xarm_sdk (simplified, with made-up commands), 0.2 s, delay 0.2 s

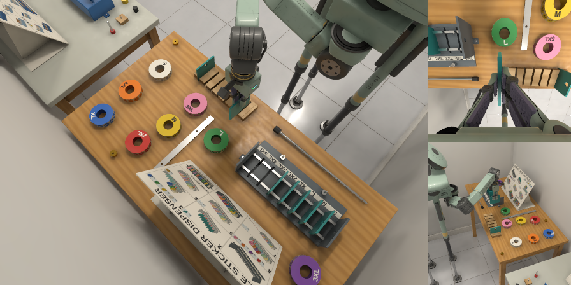R 576 -121 191, 2 4 -100, -2 -100 -4, 5. Base. Camera 896 109 904, -22 -26 -94, -70 72 -3
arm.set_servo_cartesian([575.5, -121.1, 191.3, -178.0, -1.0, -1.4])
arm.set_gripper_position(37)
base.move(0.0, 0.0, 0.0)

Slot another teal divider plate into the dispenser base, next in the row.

arm.set_servo_cartesian([611.8, -29.3, 191.3, -176.6, -1.4, -1.1])
arm.set_gripper_position(0)
